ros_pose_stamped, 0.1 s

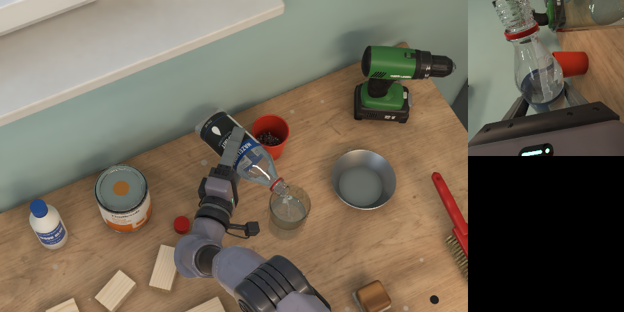R 483 -537 118, 2 -100 -9, -15 8 -98, 73. Camera 311 145 1565, 11 -41 -91, -95 -32 3
pose: {position: {x: 0.4830, y: -0.5367, z: 0.1177}, orientation: {x: 0.062, y: -0.735, z: 0.674, w: 0.046}}
gripper: {position: 0.0731}

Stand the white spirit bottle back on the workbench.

pose: {position: {x: 0.4798, y: -0.5347, z: 0.1010}, orientation: {x: 0.102, y: -0.753, z: 0.645, w: 0.084}}
gripper: {position: 0.0701}
